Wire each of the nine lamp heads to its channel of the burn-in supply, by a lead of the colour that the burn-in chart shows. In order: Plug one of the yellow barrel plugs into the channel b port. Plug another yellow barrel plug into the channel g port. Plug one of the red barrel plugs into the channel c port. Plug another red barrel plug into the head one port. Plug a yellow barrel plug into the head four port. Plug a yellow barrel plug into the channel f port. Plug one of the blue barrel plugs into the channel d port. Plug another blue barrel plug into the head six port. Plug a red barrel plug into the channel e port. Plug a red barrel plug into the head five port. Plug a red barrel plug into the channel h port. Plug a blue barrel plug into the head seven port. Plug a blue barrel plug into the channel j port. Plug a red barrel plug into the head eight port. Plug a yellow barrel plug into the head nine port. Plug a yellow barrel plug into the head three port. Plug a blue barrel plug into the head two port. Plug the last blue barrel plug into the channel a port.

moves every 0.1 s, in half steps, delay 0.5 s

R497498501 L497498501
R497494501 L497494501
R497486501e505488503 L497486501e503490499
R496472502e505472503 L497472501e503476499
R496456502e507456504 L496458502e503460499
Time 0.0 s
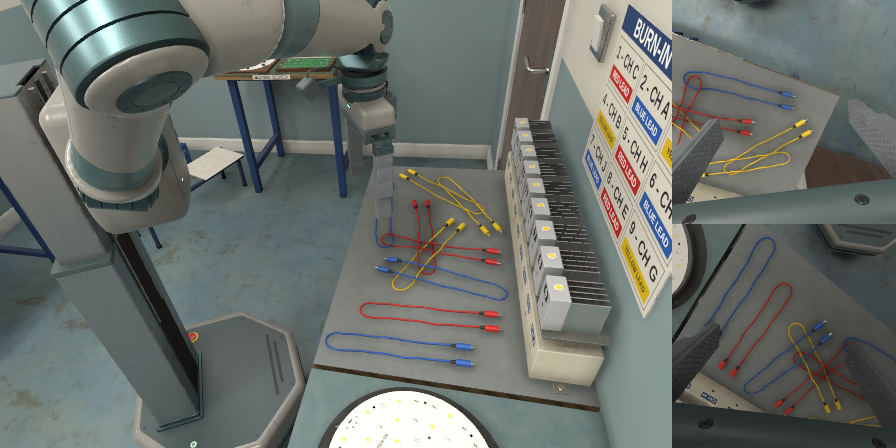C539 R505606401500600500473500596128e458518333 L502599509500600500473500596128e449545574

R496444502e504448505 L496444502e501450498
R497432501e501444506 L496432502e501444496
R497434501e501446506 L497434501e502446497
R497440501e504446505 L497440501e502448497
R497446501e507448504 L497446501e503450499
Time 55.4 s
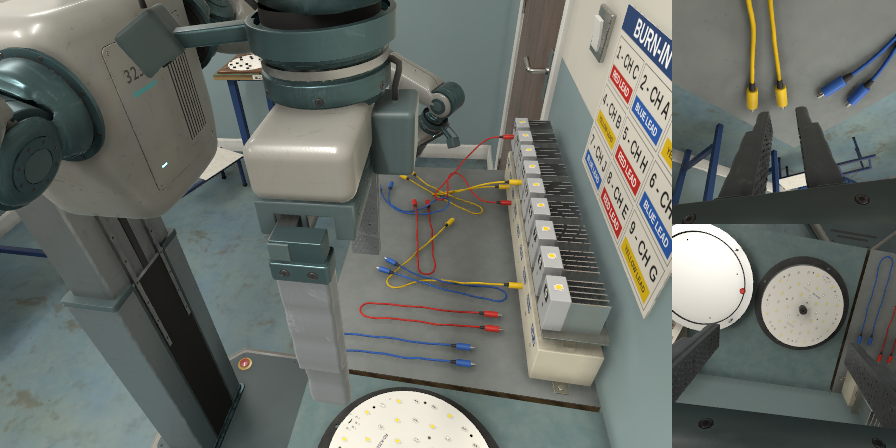C539 R498565303500600500521500598128e424476264 L534669524467588536425499433025e490580545

L499540497498512499500
L499538497
L498532499
L498524499
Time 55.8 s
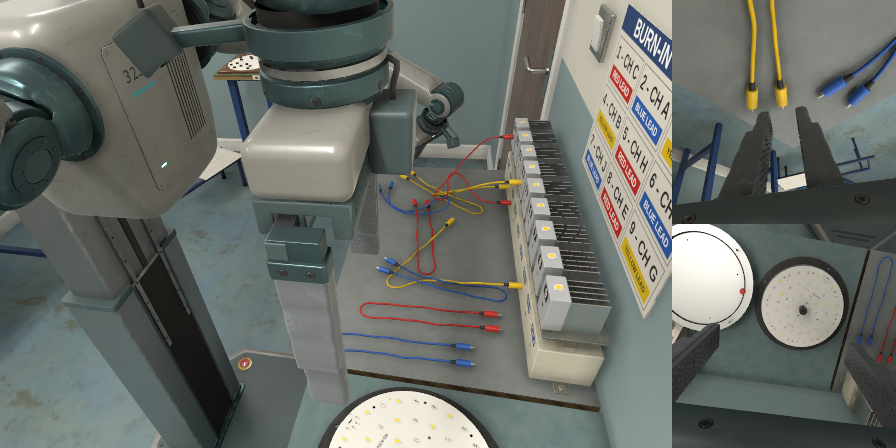C539 R497565303500600500521500598128e424476264 L534670524468588536426500433025e490580545

hold
hold
hold
L498498499500502500475
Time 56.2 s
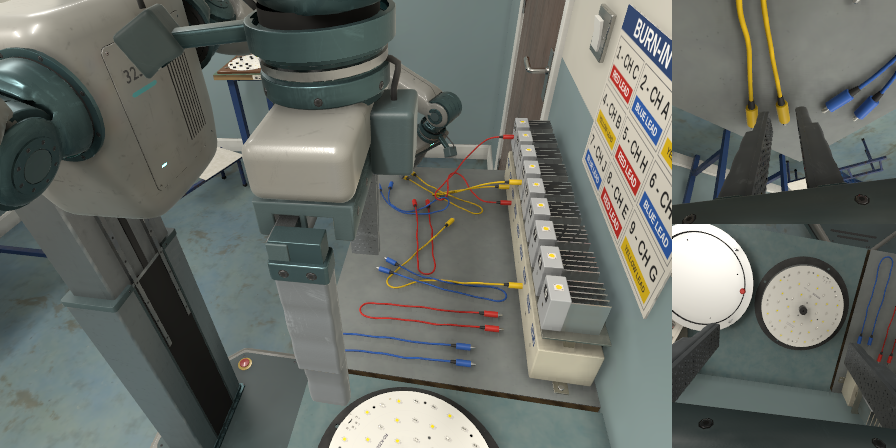C539 R497565303500600500521500598128e424476264 L535676524470588537422500437025e490582544

hold
hold
hold
hold
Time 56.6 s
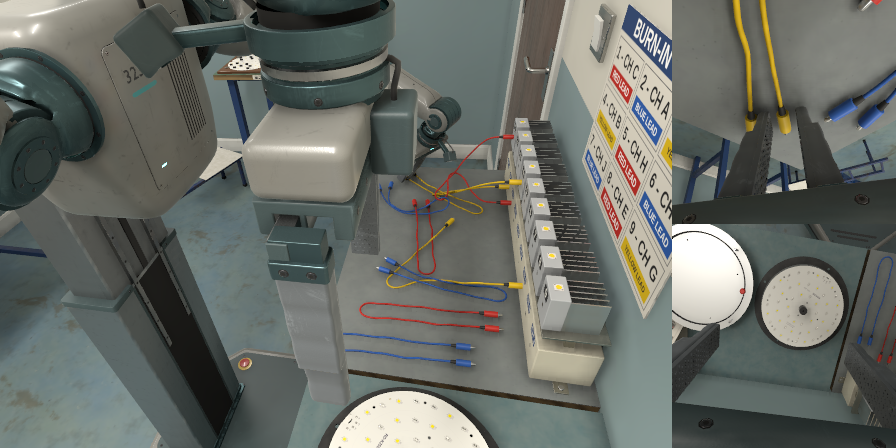C539 R497565303500600500521500598128e424476264 L534679524470588537422500438025e491584543

hold
L500478500501510498500
L499456497501520498500
L502436489503530499500
L505428475505536503500
L512420450510542507500e532488481
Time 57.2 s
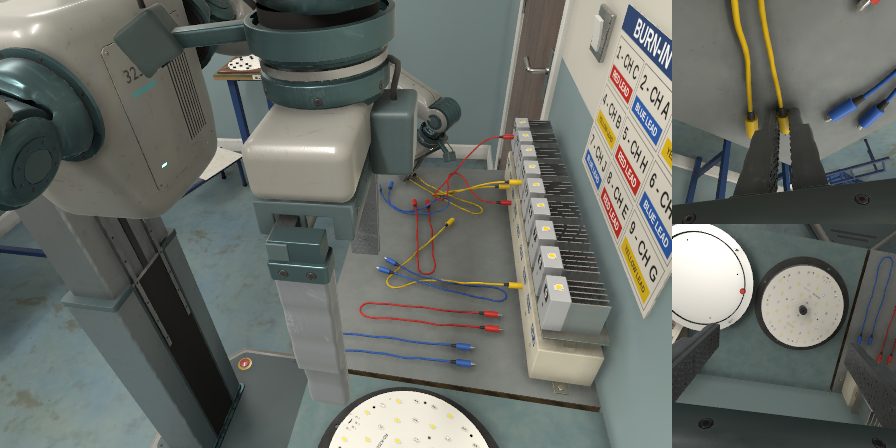C539 R497565303500600500521500598128e424476264 L535679524470588537421499438011e491584543

L519410429516550508500e552492463
L524404410520556506500
L528404401521560505500e570498439
L529410396519560503500e582472435
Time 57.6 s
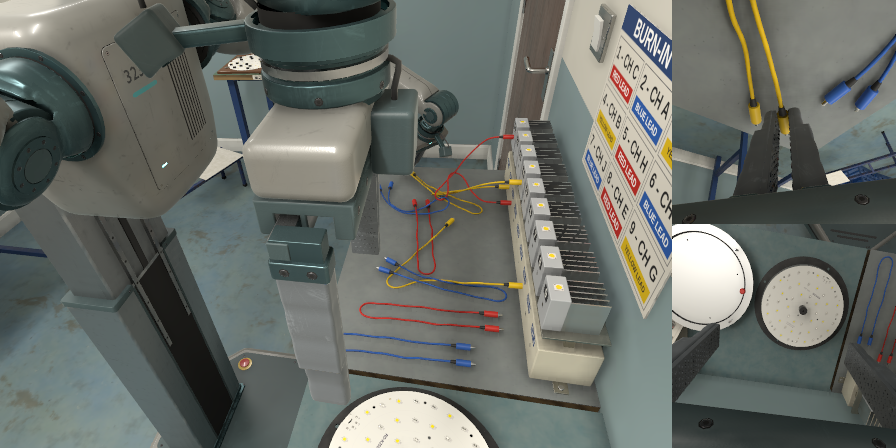C539 R497565303500600500521500598128e424476264 L535671523476588541414501448011e490581545

L529418396518560502500e592444432
L530426395517564500500e596430422
L533434387516570498500e590430416
L535448376511576498500e584430412
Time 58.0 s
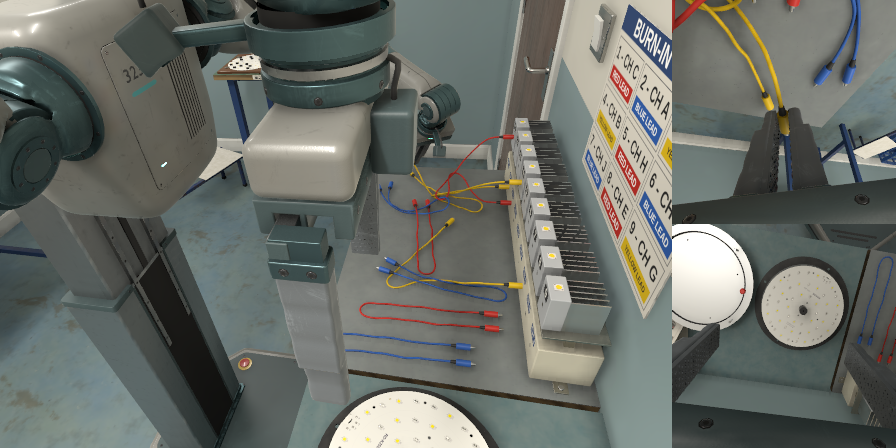C539 R498565303500600500521500598128e424476264 L539657511487583554403501476011e496579541

L538462369508578498500e573446409
L538486364503580499500e558464418
L540508363498582503500e541482431
L538530364494582506500e529494447
